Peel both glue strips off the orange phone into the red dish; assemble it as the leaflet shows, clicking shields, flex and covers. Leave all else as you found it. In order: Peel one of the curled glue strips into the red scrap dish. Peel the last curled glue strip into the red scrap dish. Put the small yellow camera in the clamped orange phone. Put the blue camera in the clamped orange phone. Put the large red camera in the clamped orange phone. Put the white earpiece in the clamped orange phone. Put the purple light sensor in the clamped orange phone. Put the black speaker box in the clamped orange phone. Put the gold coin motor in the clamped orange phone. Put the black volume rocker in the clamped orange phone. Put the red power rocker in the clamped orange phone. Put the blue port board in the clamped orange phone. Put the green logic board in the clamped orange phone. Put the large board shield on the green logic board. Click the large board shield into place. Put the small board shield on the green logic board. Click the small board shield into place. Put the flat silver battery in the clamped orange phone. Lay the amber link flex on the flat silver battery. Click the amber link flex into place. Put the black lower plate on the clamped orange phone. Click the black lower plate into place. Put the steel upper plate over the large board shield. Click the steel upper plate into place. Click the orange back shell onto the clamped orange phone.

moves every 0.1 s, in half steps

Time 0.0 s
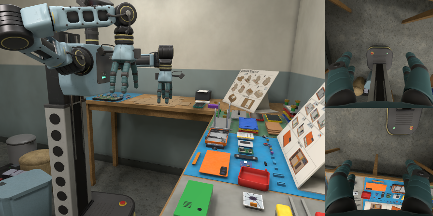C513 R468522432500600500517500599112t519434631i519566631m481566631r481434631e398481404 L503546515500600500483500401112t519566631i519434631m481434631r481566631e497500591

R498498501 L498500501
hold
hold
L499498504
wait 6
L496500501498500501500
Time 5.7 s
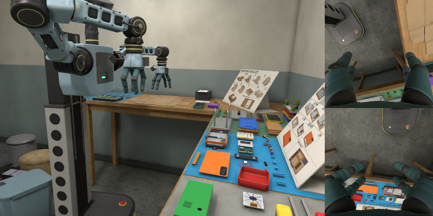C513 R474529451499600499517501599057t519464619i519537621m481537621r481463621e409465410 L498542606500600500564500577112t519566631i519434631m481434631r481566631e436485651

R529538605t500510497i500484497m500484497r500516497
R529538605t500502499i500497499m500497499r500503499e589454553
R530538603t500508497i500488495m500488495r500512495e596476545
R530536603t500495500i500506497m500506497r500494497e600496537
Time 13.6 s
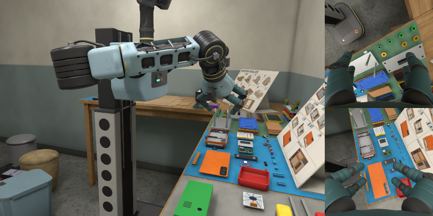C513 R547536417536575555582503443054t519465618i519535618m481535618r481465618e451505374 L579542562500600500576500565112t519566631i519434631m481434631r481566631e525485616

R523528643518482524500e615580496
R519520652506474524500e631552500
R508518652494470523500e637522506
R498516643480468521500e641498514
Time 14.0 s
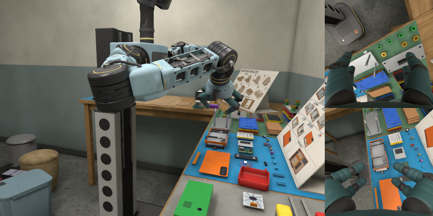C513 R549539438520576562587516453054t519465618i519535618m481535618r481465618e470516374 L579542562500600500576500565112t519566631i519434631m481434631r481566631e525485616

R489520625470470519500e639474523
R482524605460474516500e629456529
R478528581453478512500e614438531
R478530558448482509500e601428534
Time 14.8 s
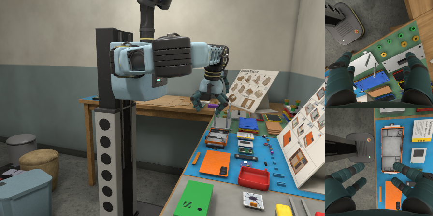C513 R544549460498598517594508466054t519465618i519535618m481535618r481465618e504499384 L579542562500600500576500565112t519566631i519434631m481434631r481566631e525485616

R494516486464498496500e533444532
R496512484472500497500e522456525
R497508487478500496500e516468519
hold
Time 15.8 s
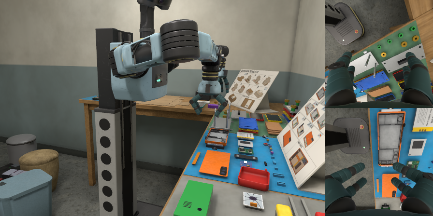C513 R544551457500600500594500466049t519468616i519533616m481533616r481467616e509490389 L579542562500600500576500565112t519566631i519434631m481434631r481566631e525485616

R496516499t500510493i500490493m500490493r500510493
R497522497t500510498i500491497m500491497r500509497
R497532497t500505500i500492499m500492499r500508499
R499542498t500506497i500491495m500491495r500509495
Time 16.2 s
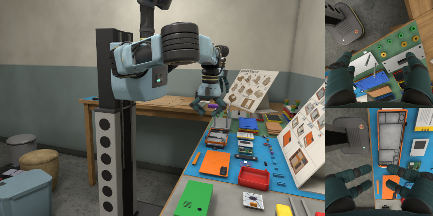C513 R544555457500600500594500466023t519481609i519520609m481520609r481480609e509492389 L579542562500600500576500565112t519566631i519434631m481434631r481566631e525485616

R498548499500498500500t500504500i500496500m500496500r500504500
R498552499t500507496i500490494m500490494r500510494
R496550499t500513490i500481485m500481485r500519485
R496548499500500500500t500502499i500496499m500496499r500504499
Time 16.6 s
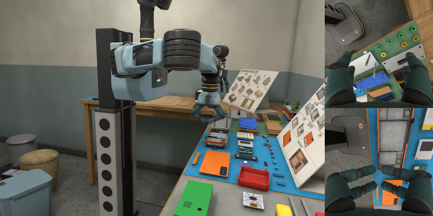C513 R544563457500600500594500467003t519489605i519508603m481508603r481492603e510495389 L579542562500600500576500565112t519566631i519434631m481434631r481566631e525485616

R496544499t500496504i500507507m500507507r500493507
R498540499i500511509m500509508r500491508
R498532499
R498528499
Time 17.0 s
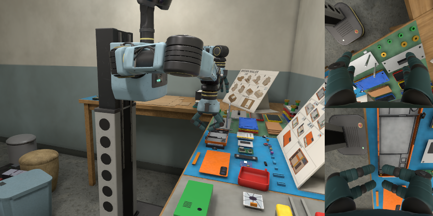C513 R544569457499600500594500466012t519486609i519514608m481514609r481486609e511499390 L579542562500600500576500565112t519566631i519434631m481434631r481566631e525485616

R497522497e505504505
R497518497
hold
R498506499
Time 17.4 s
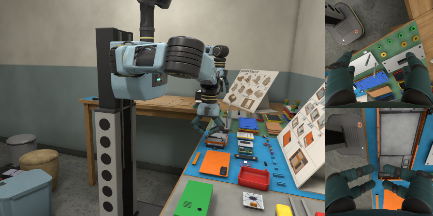C513 R544573457500600500594500466014t519485609i519515609m481515609r481485609e511499390 L579542562500600500576500565112t519566631i519434631m481434631r481566631e525484616

hold
hold
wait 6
R498508499
R498516499
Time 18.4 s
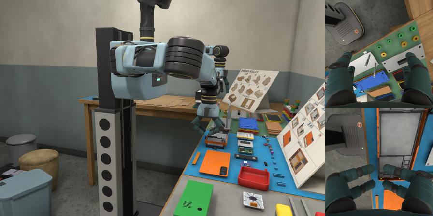C513 R544573457500600500594500466014t519485609i519515609m481515609r481485609e511500390 L579542562500600500576500565112t519566631i519434631m481434631r481566631e525484616

R498522499
R498520499501500498500
R498514499
R498508499
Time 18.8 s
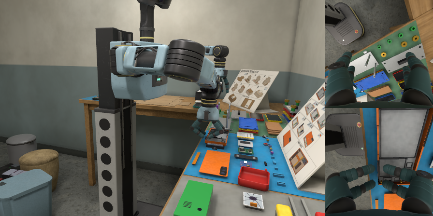C513 R544577457500600500594500466014t519485609i519515609m481515609r481485609e512501390 L579542562500600500576500565112t519566631i519434631m481434631r481566631e525484616

hold
hold
hold
Rt500505500i500495500m500495500r500505500
hold
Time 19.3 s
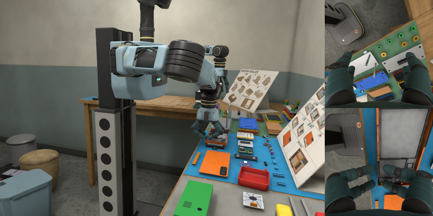C513 R544577457500600500594500466012t519486609i519514609m481514609r481486609e512502390 L579542562500600500576500565112t519566631i519434631m481434631r481566631e525484616

Rt500505500i500495500m500495500r500505500
Rt500505500i500495500m500495500r500505500
Rt500505500i500495500m500495500r500505500
Rt500504500i500495500m500495500r500500499
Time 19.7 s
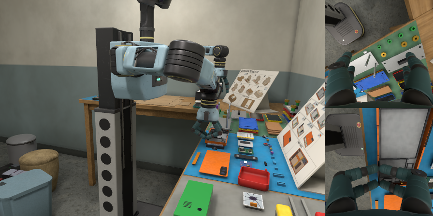C513 R544577457500600500594500466000t519493609i519508609m481508610r481492610e512502390 L579542562500600500576500565112t519566631i519434631m481434631r481566631e525484616

Rt500501499i500498499m500497498r500503498
Rt500502497i500497497m500496496r500505496
Ri500496495m500495495r500507495
Rt500508492i500488489m500488488r500514488
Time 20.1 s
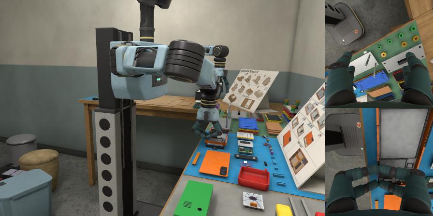C513 R544577457500600500594500466000t519494608i519506608m481507609r481492609e512502390 L579542562500600500576500565112t519566631i519434631m481434631r481566631e525484616

Rt500512489i500483483m500482481r500519481
Rt500511489i500483483m500482481r500519481
Rt500511490i500484484m500482482r500518482
R498496499
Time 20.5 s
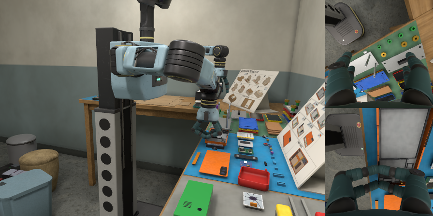C513 R544577457500600500594500466000t519495607i519505607m481506607r481494608e512502390 L579542562500600500576500565112t519566631i519434631m481434631r481566631e525484616

R498492499
R498486499
R498484499
R498484499
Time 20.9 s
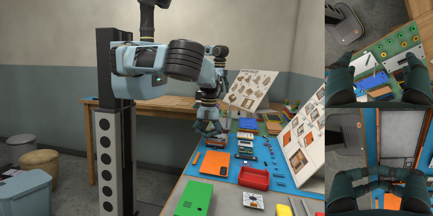C513 R544575457500600500594500466000t519495607i519505606m481506607r481494608e512501390 L579542562500600500576500565112t519566631i519434631m481434631r481566631e525484616

R496484499
R496484499
R498484499
R498488499
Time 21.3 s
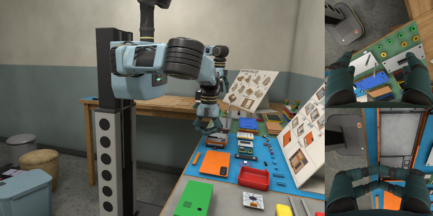C513 R544573457500600500594500466000t519495607i519505606m481506607r481494608e511500390 L579542562500600500576500565112t519566631i519434631m481434631r481566631e525484616

hold
hold
hold
R500498484
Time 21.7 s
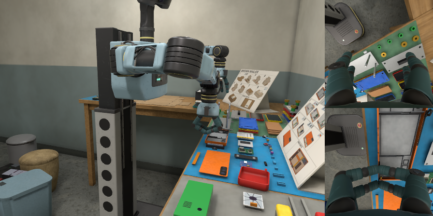C513 R544572457500600500594500466000t519495607i519505606m481506607r481494608e511499390 L579542562500600500576500565112t519566631i519434631m481434631r481566631e525484616

R506496464500502500500
R514496433500504500500
R522496404500504500500
R530500375500506500500
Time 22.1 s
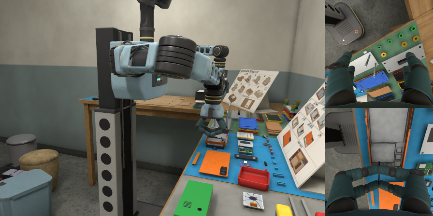C513 R546572447500600500594500465000t519495607i519505606m481506607r481494608e506499386 L579542562500600500576500565112t519566631i519434631m481434631r481566631e525484616

R536502354498508499500
R537504340498508499500e424498461
R539504332498508499500e434498470
R539504332498508499500e444500477
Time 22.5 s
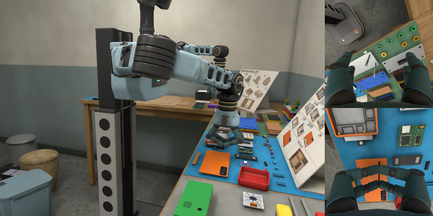C513 R553572422500600500592500461000t519495607i519505606m481506607r481494608e494499379 L579542562500600500576500565112t519566631i519434631m481434631r481566631e525485616

R538504336498508499500e461502485
R535504350498508499500
R532504366498508499500
R527504387
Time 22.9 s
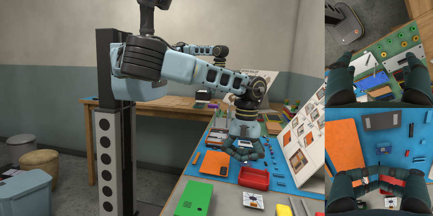C513 R558573401500600501590501457000t519495607i519505606m481506607r481494608e488500376 L579542562500600500576500565112t519566631i519434631m481434631r481566631e525485616

R521504406498504499500
R516508432
R511510453498502499500
R505508474
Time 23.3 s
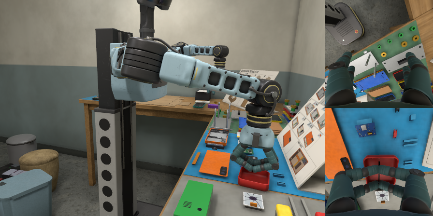C513 R562575387500600500590501456000t519495607i519505606m481506607r481494608e488501376 L579542562500600500576500565112t519566631i519434631m481434631r481566631e525485616

hold
hold
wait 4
R499498502
hold
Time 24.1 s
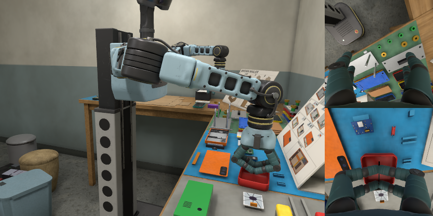C513 R562575386500600500589500455000t519495607i519505606m481506607r481494608e488502376 L579542562500600500576500565112t519566631i519434631m481434631r481566631e525485616

hold
hold
R499506504
R500514506
R500520506
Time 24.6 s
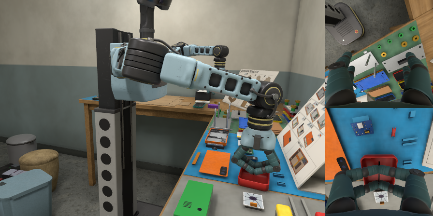C513 R562576387500600500590500455000t519495607i519505606m481506607r481494608e489502377 L579542562500600500576500565112t519566631i519434631m481434631r481566631e525485616

R499524504
R498524501
R498522501
R498516501
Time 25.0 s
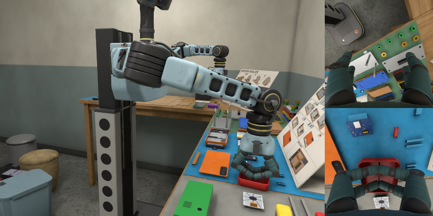C513 R562580387500600500589500455000t519495607i519505606m481506607r481494608e489503377 L579542562500600500576500565112t519566631i519434631m481434631r481566631e525485616

Ri500485485m500483483
Rt500507494i500489490m500487488r500513488
Rt500500499i500498498m500496496r500504496
Rt500494502i500505502m500504501r500496501
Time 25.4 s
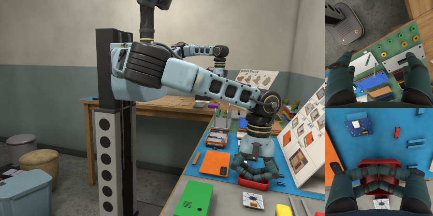C513 R562581387500600500589500455000t519494607i519506607m481507608r481493608e490504377 L579542562500600500576500565112t519566631i519434631m481434631r481566631e525485616

Ri500506502m500505501r500495501
Ri500505502m500505501r500496501
Rm500503501r500497501
R498496499t500499501m500502501
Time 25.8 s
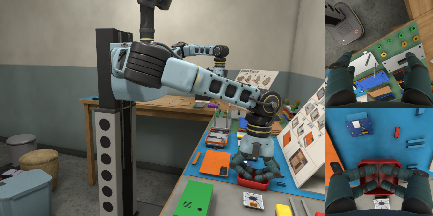C513 R562581387500600500589500455005t519489609i519511608m481511609r481489609e490504377 L579542562500600500576500565112t519566631i519434631m481434631r481566631e525485616

R498492499
R498486499m500501501
R498482499m500500501r500501500
R498480499m500499500
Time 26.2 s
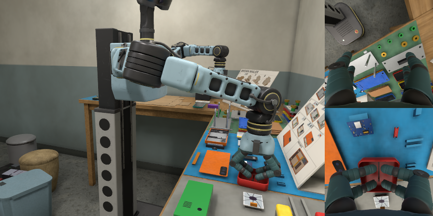C513 R562579387500600500589500455006t519489609i519511609m481512609r481488609e489503377 L579542562500600500576500565112t519566631i519434631m481434631r481566631e525485616

R500482500
R500486500
hold
R498496501
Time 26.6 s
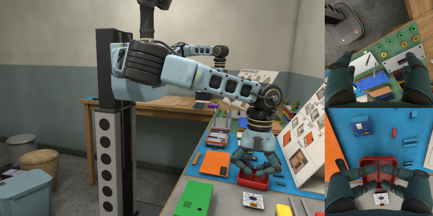C513 R562577387500600500589500455006t519489609i519511609m481511609r481489609e489502377 L579542562500600500576500565112t519566631i519434631m481434631r481566631e525485616

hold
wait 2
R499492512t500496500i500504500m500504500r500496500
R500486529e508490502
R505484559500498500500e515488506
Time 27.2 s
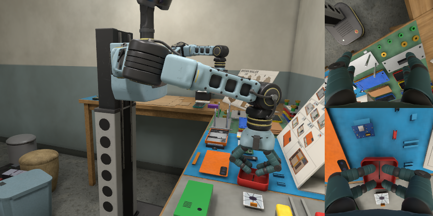C513 R562576389500600500589500455011t519486609i519514609m481514609r481486609e489502377 L579542562500600500576500565112t519566631i519434631m481434631r481566631e525485616

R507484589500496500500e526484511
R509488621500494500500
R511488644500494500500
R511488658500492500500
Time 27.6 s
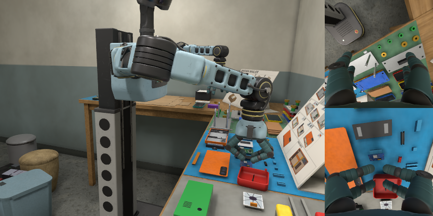C513 R564574405500600499591500458014t519485609i519515609m481515609r481485609e494500379 L579542562500600500576500565112t519566631i519434631m481434631r481566631e525485616

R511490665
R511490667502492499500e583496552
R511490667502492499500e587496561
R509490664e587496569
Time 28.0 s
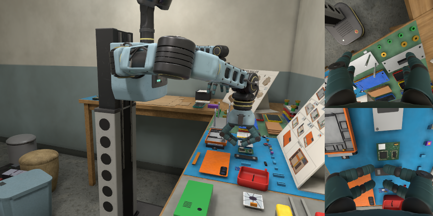C513 R566572432500600499592500461014t519485609i519515609m481515609r481485609e507499386 L579542562500600500576500565112t519566631i519434631m481434631r481566631e525485616

R508492660502494501500e585500577
R510492646502494501500e575500576
R508494631502494501500e568500579
R507494610502494499500
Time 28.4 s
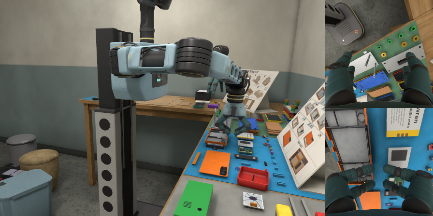C513 R568571456500600499593500464014t519485609i519515609m481515609r481485609e520499399 L579542562500600500576500565112t519566631i519434631m481434631r481566631e525485616

R504498590
R503502565
R501508544
R500506523
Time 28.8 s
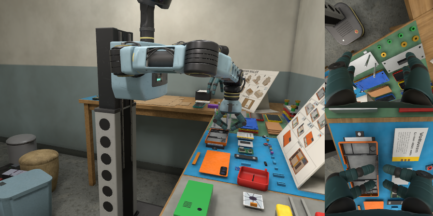C513 R569571468500600500594500466014t519485609i519515609m481515609r481485609e525500407 L579542562500600500576500565112t519566631i519434631m481434631r481566631e525484616

hold
hold
R498500499
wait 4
R497500497
hold
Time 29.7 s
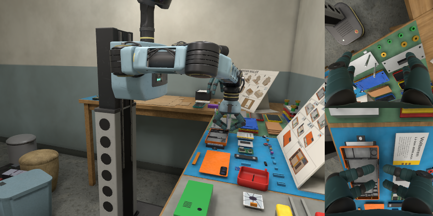C513 R569572470500600500594500466014t519485609i519515609m481515609r481485609e526500408 L579542562500600500576500565112t519566631i519434631m481434631r481566631e525484616

hold
R497498497
hold
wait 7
R498510501500498500500
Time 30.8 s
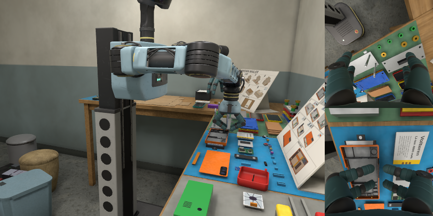C513 R569572469500600500594500466014t519485609i519515609m481515609r481485609e526500408 L579542562500600500576500565112t519566631i519434631m481434631r481566631e525484616

R499520502
R499526504
R498524501
R498518501
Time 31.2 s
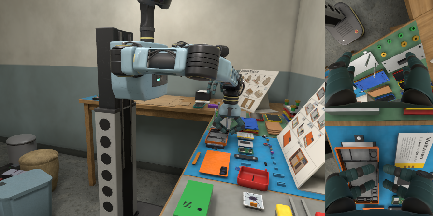C513 R569576470500600500594500467014t519485609i519515609m481515609r481485609e526502409 L579542562500600500576500565112t519566631i519434631m481434631r481566631e525484616

hold
hold
hold
Rt500505500i500495500m500495500r500505500
hold
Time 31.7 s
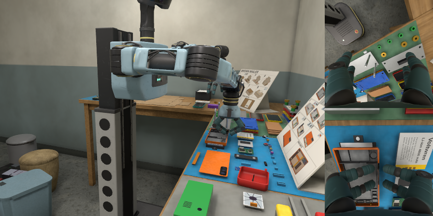C513 R569577470500600500594500467012t519486609i519514609m481514609r481486609e526503409 L579542562500600500576500565112t519566631i519434631m481434631r481566631e525484616

Rt500505500i500495500m500495500r500505500
Rt500505500i500495500m500495500r500505500
Rt500505500i500495500m500495500r500505500
Rt500500499i500498500m500495499r500505500
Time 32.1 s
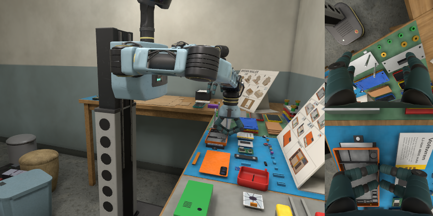C513 R569577470500600500594500467000t519492610i519508609m481508609r481492609e526503409 L579542562500600500576500565112t519566631i519434631m481434631r481566631e525484616

Rt500503497i500496497m500496497r500503497
Rt500508492i500488489m500489490r500510490
Rt500513488i500482482m500483482r500516482
Rt500513489i500482482m500483482r500517483
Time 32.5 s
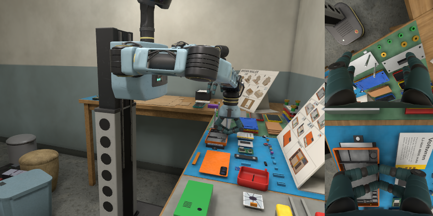C513 R569577470500600500594500467000t519493608i519507608m481505607r481495607e526503409 L579542562500600500576500565112t519566631i519434631m481434631r481566631e525484616

Ri500482483
Rm500484484
hold
Rt500512491
hold
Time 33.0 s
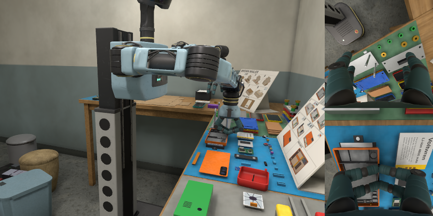C513 R569577470500600500594500467000t519494607i519506607m481505607r481495606e526503409 L579542562500600500576500565112t519566631i519434631m481434631r481566631e525484616

hold
R496496499
R496492499
R498486499
R498484499
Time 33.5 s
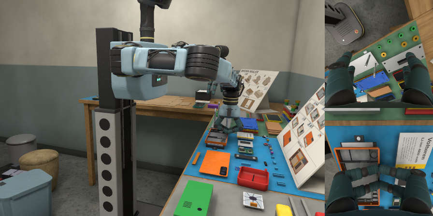C513 R569576470500600500594500467000t519494607i519506607m481505607r481495606e526503409 L579542562500600500576500565112t519566631i519434631m481434631r481566631e525484616

R498482499
R499484498
R499484498
R499484498
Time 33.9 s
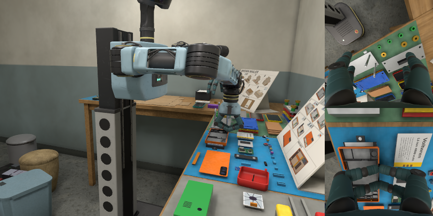C513 R569573470500600500594500467000t519494607i519506607m481505607r481495606e526501408 L579542562500600500576500565112t519566631i519434631m481434631r481566631e525484616

hold
hold
hold
hold
R496496484500494500500
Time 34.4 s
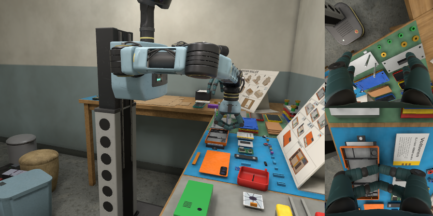C513 R569572470500600500594500467000t519494607i519506607m481505607r481495606e526501408 L579542562500600500576500565112t519566631i519434631m481434631r481566631e525484616

R495494465500486500500
R493494434500470500500e472488457
R490496406500454500500
R489500375500438500500
